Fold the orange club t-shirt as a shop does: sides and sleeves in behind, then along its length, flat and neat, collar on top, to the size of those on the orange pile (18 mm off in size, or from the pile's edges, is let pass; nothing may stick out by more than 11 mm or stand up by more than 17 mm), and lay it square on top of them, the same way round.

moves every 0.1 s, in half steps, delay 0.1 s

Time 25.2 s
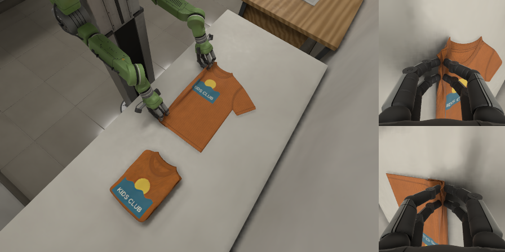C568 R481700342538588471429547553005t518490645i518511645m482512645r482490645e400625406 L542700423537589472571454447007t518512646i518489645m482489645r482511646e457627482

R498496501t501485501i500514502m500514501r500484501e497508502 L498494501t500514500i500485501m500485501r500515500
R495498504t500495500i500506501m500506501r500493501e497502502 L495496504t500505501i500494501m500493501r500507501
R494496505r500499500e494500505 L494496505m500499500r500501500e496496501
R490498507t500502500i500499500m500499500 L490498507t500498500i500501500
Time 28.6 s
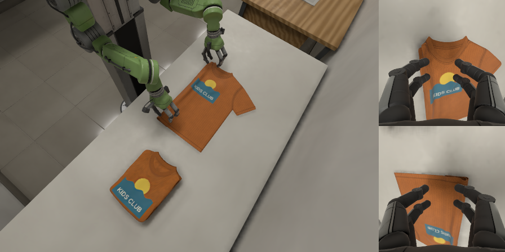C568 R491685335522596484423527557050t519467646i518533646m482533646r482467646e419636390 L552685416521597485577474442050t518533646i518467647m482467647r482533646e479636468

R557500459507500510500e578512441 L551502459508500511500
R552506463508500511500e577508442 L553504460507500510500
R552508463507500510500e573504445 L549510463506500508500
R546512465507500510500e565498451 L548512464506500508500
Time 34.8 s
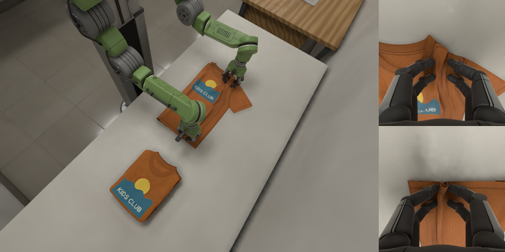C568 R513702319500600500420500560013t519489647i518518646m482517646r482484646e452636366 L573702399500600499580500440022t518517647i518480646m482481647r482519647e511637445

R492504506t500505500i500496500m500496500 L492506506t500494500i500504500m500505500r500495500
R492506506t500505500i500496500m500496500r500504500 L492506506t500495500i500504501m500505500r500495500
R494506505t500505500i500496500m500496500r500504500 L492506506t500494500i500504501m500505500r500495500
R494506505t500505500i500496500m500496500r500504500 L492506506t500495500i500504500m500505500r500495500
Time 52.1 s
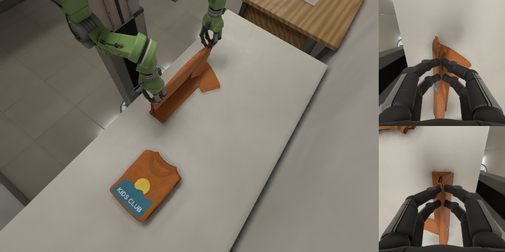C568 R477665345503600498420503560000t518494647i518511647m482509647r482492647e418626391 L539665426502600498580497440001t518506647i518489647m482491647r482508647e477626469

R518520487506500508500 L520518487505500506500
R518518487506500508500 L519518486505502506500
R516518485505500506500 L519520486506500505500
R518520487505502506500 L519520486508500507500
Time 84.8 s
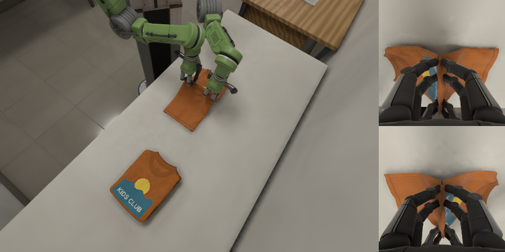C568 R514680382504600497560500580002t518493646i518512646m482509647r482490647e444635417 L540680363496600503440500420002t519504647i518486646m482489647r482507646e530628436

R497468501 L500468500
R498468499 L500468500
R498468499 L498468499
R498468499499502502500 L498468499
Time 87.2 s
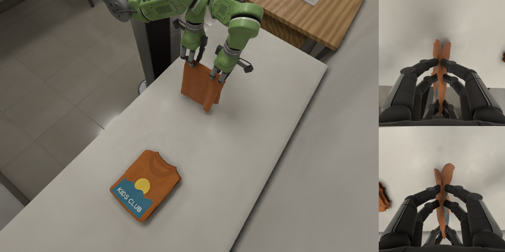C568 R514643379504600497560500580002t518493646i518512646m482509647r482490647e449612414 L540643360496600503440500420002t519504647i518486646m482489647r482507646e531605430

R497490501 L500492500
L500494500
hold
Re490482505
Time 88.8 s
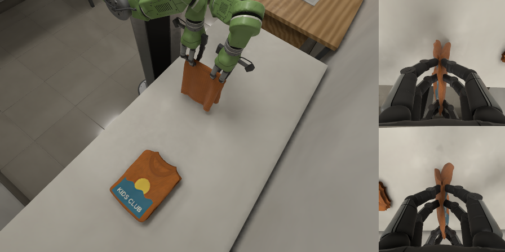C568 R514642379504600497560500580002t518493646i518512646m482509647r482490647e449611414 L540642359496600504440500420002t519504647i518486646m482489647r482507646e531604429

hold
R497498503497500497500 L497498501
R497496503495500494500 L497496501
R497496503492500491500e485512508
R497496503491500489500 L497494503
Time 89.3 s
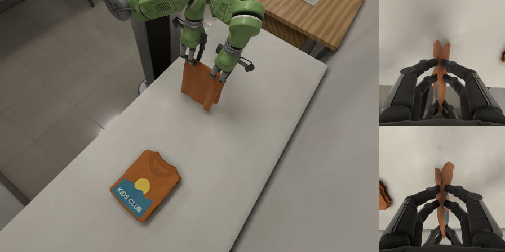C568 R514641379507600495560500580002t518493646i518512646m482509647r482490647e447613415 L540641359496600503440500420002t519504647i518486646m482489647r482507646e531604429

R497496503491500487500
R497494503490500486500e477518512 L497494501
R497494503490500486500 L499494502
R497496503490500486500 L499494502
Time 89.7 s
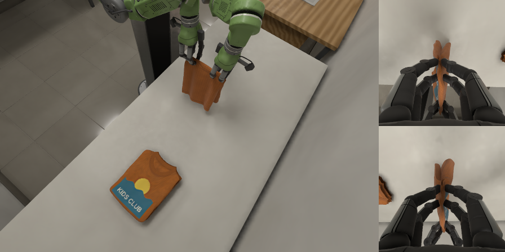C568 R513641379516598487560501580002t518493646i518512646m482509647r482490647e442617418 L540641359496600504440500420002t519504647i518486646m482489647r482507646e531603429

R497496503490500486500 L499496502500502500500
R497496503491500487500 L497496501
R497496503493500489500 L497496501
R497496503494500492500 L499496502
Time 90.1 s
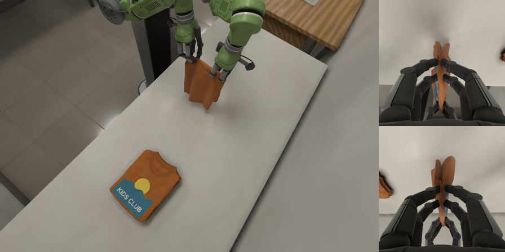C568 R513640379525595481560500580002t518493646i518512646m482509647r482490647e438621420 L540640359496600504440500420002t519504647i518486646m482489647r482507646e531602429

hold
R497498501 L499498502
hold
hold
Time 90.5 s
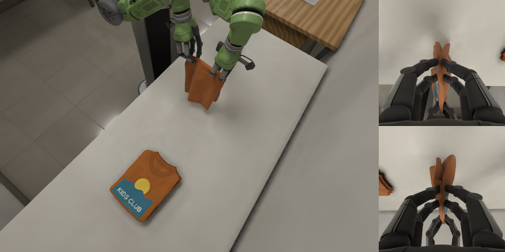C568 R513639379527594479560500580002t518493646i518512646m482509647r482490647e437622420 L540640359496600504440500420002t519504647i518486646m482489647r482507646e531602429

hold
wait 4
R497498503501500503500 L497500503
R494500505503500503500 L494500505
R491500508505500506500 L491500508
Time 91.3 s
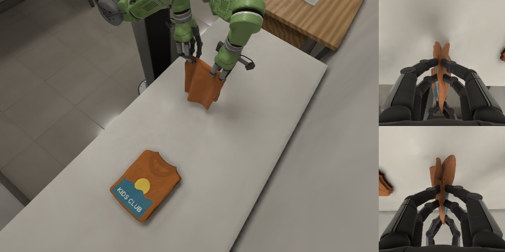C568 R513639380526594480560500580002t518493646i518512646m482509647r482490647e438621420 L540640360496600504440500420002t519504647i518486646m482489647r482507646e531602430

R489500509507500511500 L488500511
R488500511509500511500 L488500511
R489500509507500511500 L488500511
R489500509507500511500 L488502511
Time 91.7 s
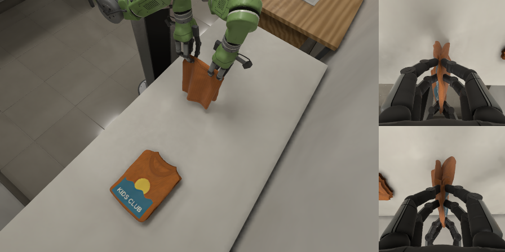C568 R511640381520597485560500580002t518493646i518512646m482509647r482490647e439618419 L538640361496600503440500420002t519504647i518486646m482489647r482507646e530603432

R489500509507500511500 L486500510
R489500509509500511500 L486502510500498500500
R488500511509500511500 L486502510
R488500511507500511500e500472500 L488500511498500499500
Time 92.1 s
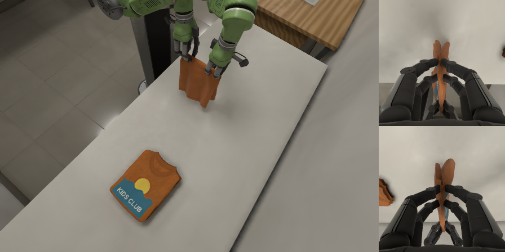C568 R508640383512599491560500580002t518493646i518512646m482509647r482490647e440613419 L535641363496600503440500420002t519504647i518486646m482489647r482507646e530603434

R488500511507500511500 L488500511
R491500510506500508500 L489500509
R494502506505500506500 L492502506
hold
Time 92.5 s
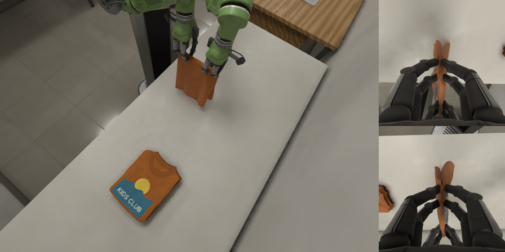C568 R506641385505600496560500580002t518493646i518512646m482509647r482490647e440609419 L533641365496600502440500420002t519504647i518486646m482489647r482507646e529604436

hold
L499498502
hold
hold
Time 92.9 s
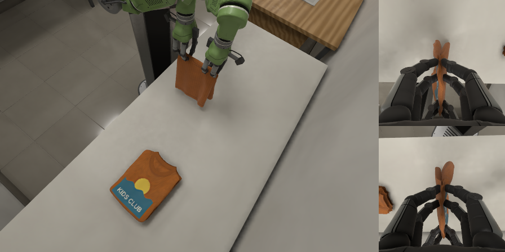C568 R506641385504600497560500580002t518493646i518512646m482509647r482490647e440608419 L533641365496600503440500420002t519504647i518486646m482489647r482507646e529604436

hold
hold
hold
hold
hold
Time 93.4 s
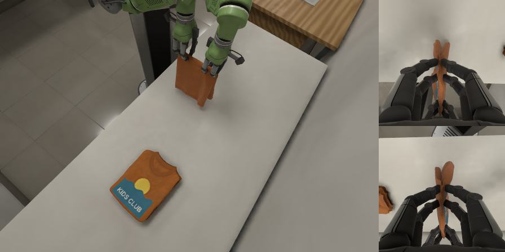C568 R506641385504600497560500580002t518493646i518512646m482509647r482490647e440608419 L533641365496600503440500420002t519504647i518486646m482489647r482507646e529604436

R496502501 L497500501
R494504498 L494502498
R492506493 L494506494
R490508491 L492508491
R488512490 L489510488
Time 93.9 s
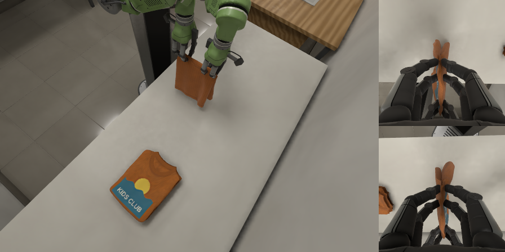C568 R505642384504600497560500580002t518493646i518512646m482509647r482490647e439610419 L532642364496600503440500420002t519504647i518486646m482489647r482507646e529605434

R487516488 L487512488
R486518485 L486516485
R484520483 L484518483500500500500
R483520482 L483520482e496510484
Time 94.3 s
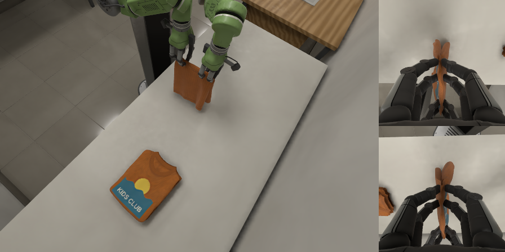C568 R503645380505600497560500580002t518493646i518512646m482509647r482490647e438612419 L529645360496600503440500420002t519504647i518486646m482489647r482507646e529608431

R481522480e491508503 L481522480e496506486
R481522480e491502503 L483524480e496504486
R483522480e492502504 L483522480e496504484
R483524482 L483522480e496502484
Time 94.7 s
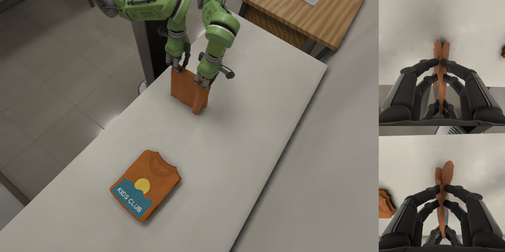C568 R499650375504600497560500580002t518493646i518512646m482509647r482490647e437614420 L526651356496600504440500420002t519504647i518486646m482489647r482507646e528609427

R483524480 L483524480
R483524480 L483524480
R481524480 L483524480
R483524482 L483524480
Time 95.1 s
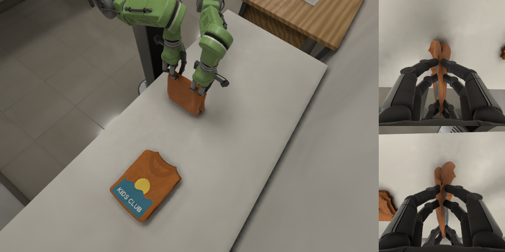C568 R495656371504600497560500580002t518493646i518512646m482509647r482490647e436616420 L522656351496600504440500420002t519504647i518486646m482489647r482507646e527611424

R483524480 L483524482
R483524480 L483524482
R483526482 L483522480
R483526482 L485524481
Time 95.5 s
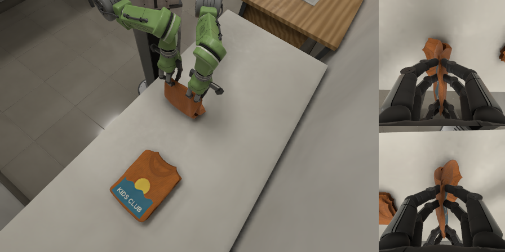C568 R492661366504600497560500580002t518493646i518512646m482509647r482490647e435619420 L518661346496600503440500420002t519504647i518486646m482489647r482507646e526613419

R483524480 L484524483
R483524480 L484524483
R484526483 L485524481
R484526483 L485526481
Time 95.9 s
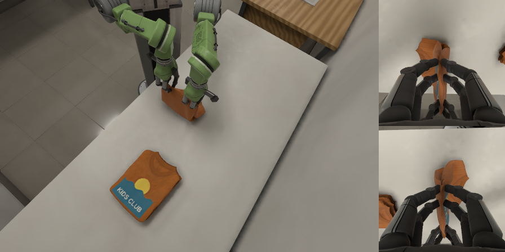C568 R488667362504600497560500580002t518493646i518512646m482509647r482490647e435621420 L515667342496600504440501420002t519504647i518486646m482489647r482507646e524615416

R485524481 L483524482
R484526483 L483526482
R484526483 L484526483
R484526483 L486526483
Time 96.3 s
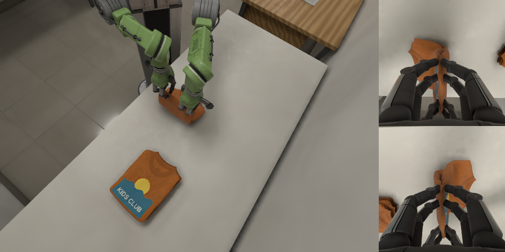C568 R485673358504600497560500580002t518493646i518512646m482509647r482490647e435623419 L511673338496600504440501420002t519504647i518486646m482489647r482507646e523616412

R483526482 L486524483
R485526481 L484526483
R485526481 L484526483
R484526483 L486526483
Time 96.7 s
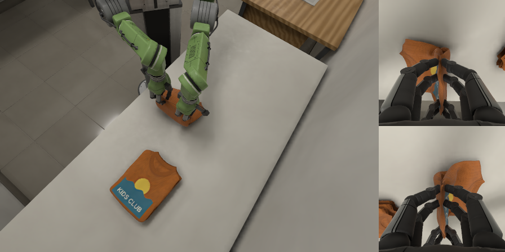C568 R482679353504600497560500580002t518493646i518512646m482509647r482490647e436625418 L508679334496600504440501420002t519504647i518486646m482489647r482507646e521617407

R484526483 L486526483
R486528485 L486526483
R486526483 L484526483
R484526483 L484526483
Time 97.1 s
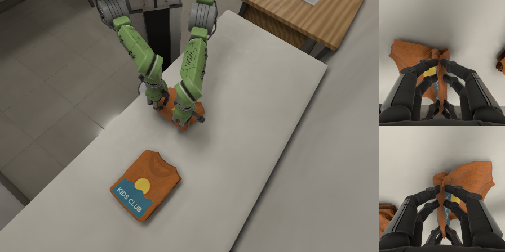C568 R479685349504600497560500580002t518493646i518512646m482509647r482490647e436626417 L505685329496600504440501420002t519504647i518486646m482489647r482507646e520616403

R484528483 L486526483
R486528485 L486526483
R486526483 L486528483
R486526483 L488526486
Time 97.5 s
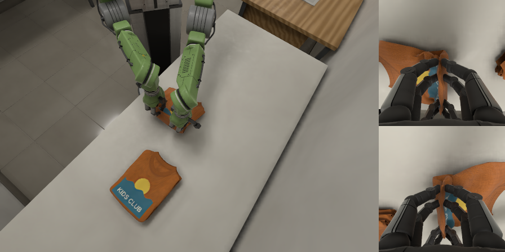C568 R475691345504600497560500580002t518493646i518512646m482509647r482490647e437628415 L502691325496600504440501420002t519504647i518486646m482489647r482507646e518614397

R488526486 L490524486
R489522488 L489520488
R490518491 L491518489
R492514491 L492516491
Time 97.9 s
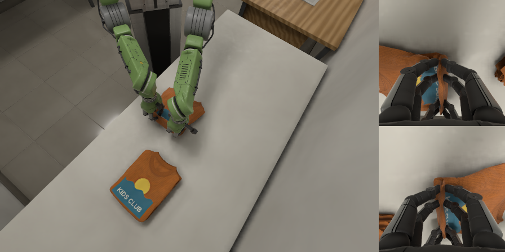C568 R473696342504600497560500580002t518493646i518512646m482509647r482490647e438629413 L499696322496600504440501420002t519504647i518486646m482489647r482507646e516612392

R494514494 L494512494
R495510496 L495508496
R497506497 L498506499
L500502500
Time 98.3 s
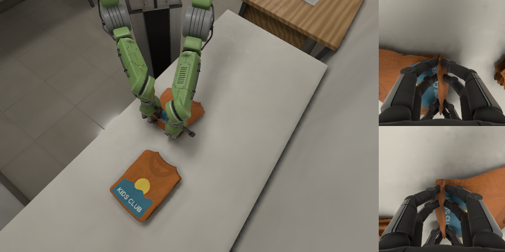C568 R471699340504600497560500580002t518493646i518512646m482509647r482490647e438629412 L498699320496600503440500420002t519504647i518486646m482489647r482507646e515610389

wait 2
L501500503
hold
Rt501525484i500464478m500461473r500538475 Lt500474483i500538477m500539475r500463475
Rt501516490i500474486m500472483r500527484 Lt500484489i500528485m500528484r500474484
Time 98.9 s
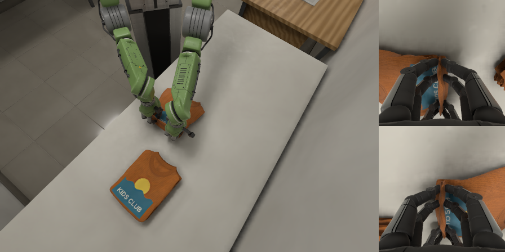C568 R471699340504600497560500580002t518493646i518512646m482509647r482490647e438629412 L498699320496600503440500420002t519504647i518486646m482489647r482507646e515610389

Rt500497498i500495497m500496495r500504496 Lt500504497i500507496m500506495r500498496
Rt500484501i500511501m500514499r500487500 Lt500519500i500491500m500488499r500515500
Rt500482501i500515502m500517500r500484500 Lt500520501i500487501m500485500r500518501
Rt500484501i500516502m500518501r500484501 Lt500517501i500485502m500484501r500518501
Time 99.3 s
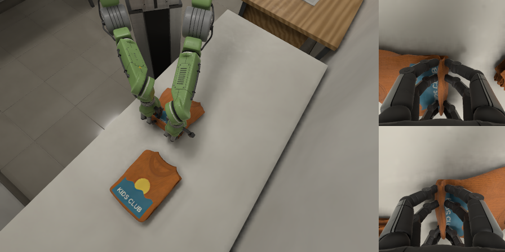C568 R471699340504600497560500580023t518479647i518519646m482518646r482481646e438629412 L498699320496600503440500420023t519520646i518481646m482481646r482519646e515610389

Rt500495500i500512501m500508500r500493500 Lt500506500i500493501m500493501r500508500
Ri500508500m500501500r500499500 Lt499500500i500498500m500499500r500501500
Rt500502500i500501500 Lt500498500m500501500
Ri500498500
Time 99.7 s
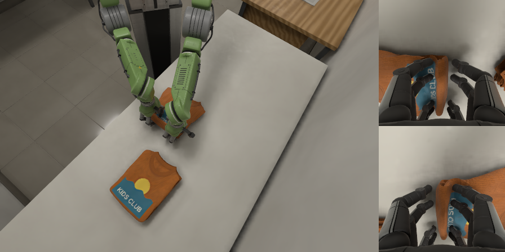C568 R471699340504600497560500580039t518474647i518529647m482526646r482474646e438629412 L498699320496600503440500420035t518526646i518475646m482474646r482526646e515610389

R501494503i500496500 L501494503
R499490502 L501490503
R500486500 L501484503
R502480501 L499480504
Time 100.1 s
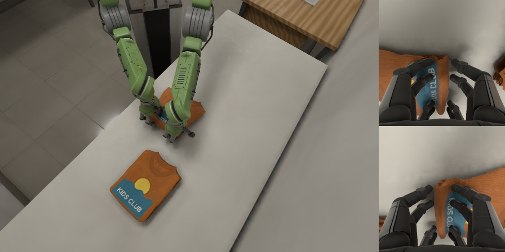C568 R471698340504600497560500580035t518475647i518526647m482525646r482475646e438629412 L498698320496600503440500420035t519525646i518475646m482474646r482525646e515610390

R501476503 L501476504
R501474503 L501472503
R499472502 L501472503502498501500
R501480503500496500500 L501480503502496501500
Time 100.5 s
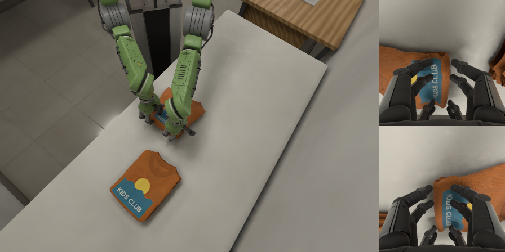C568 R471692340505600497560500580035t518475647i518525647m482525646r482475646e438628413 L498692320496600503440500420035t519525646i518475646m482474646r482525646e515610391

R501488503500492500500 L503488505500492500500
R503490505499486502500 L505490506500486500500
R504488508499482502500 L505488506500482500500
R505486512500478500500 L507486511501478498500
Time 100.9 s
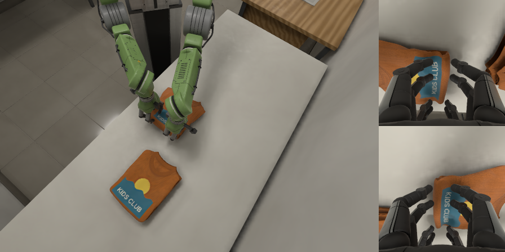C568 R472690340504600497552500585035t518475647i518525647m482525646r482475646e438627413 L498690320495600503448500415035t519525646i518475646m482474646r482525646e516611393

R504484516500474500500 L511484512501474498500
R506484521499470502500 L516482515500470500500
R507484525499466502500 L520484517501466498500
R508484528499466502500 L523486520501466498500
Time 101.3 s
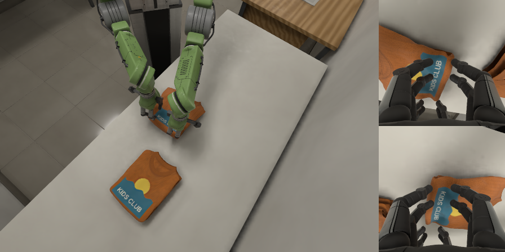C568 R473687344504600498532501595035t518475647i518525647m482525646r482475646e437626415 L501687323496600502468501405035t519525646i518475646m482474646r482525646e518614397

R510486530499466502500 L525486520501466498500
R510490535501466503500 L528488523501466498500
R510492536501466503500 L530490526501466498500
R509492538500466500500 L530492526501466498500
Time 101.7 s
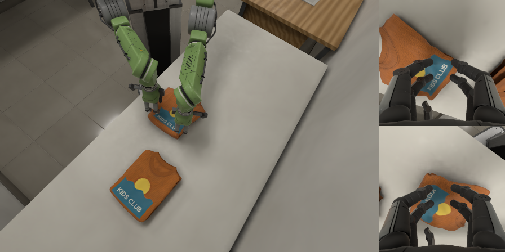C568 R474685351503600499508501600035t518475647i518525647m482525646r482475646e435625419 L507684327497600502493501400035t519525646i518475646m482474646r482525646e521617403

R509492538500466500500 L532494526501466498500
R510496541499466502500 L533496527501466498500
R510498541499466502500 L533498527500466500500
R510500541500466500500 L533500527501466498500
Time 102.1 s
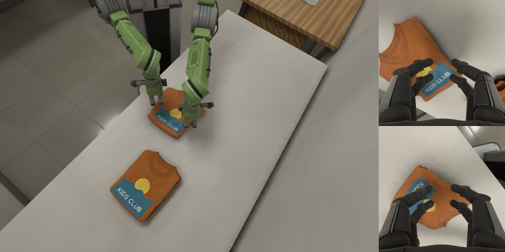C568 R476684359502600499482501598035t518475647i518525647m482525646r482475646e432624424 L514684333497600501518501402035t519525646i518475646m482474646r482525646e524621409

R511502539500464500500 L532502526501466498500
R511504539501466503500 L532504526501466498500
R511506539501466503500 L532506526501466498500
R510508536500466500500 L528508525501466498500
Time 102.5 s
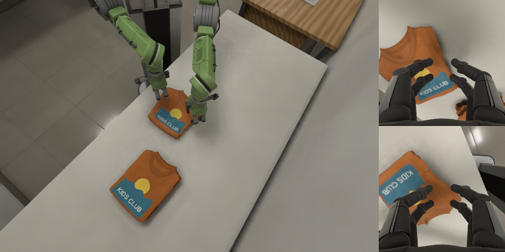C568 R479685367501600500458501591035t518475647i518525647m482525646r482475646e429623427 L521685338498600500542501409035t519525646i518475646m482474646r482525646e526624415

R510510535500466500500 L526510523501466498500
R511510533499466502500 L525512522501464498500
R508512530499466502500 L523512522501466498500
R507514525500468500500 L519514519500468500500
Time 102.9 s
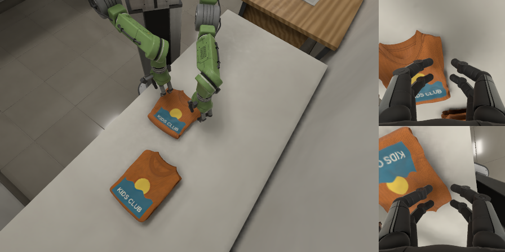C568 R481687373500600500436500577035t518475647i518525647m482525646r482475646e427623429 L526687342499600500564501423035t519525646i518475646m482474646r482525646e528626420

R507514519500472500500 L514514515500472500500
R506512514500476500500 L509512511501476498500
R505510510500480500500 L508510509501480498500
R504508508500486500500 L504508508500486500500
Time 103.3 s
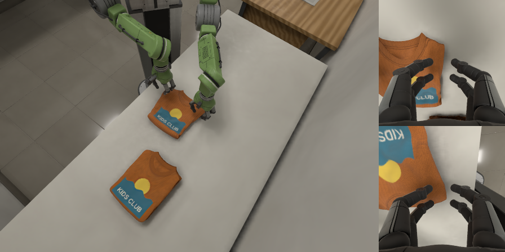C568 R482690376500600500423500564035t518475647i518525647m482525646r482475646e426623429 L529690345500600500577500436035t519525646i518475646m482474646r482525646e528628422

R503506505500490500500 L502506507500490500500
R501502504500494500500 L501502503500494500500
hold
R499500502
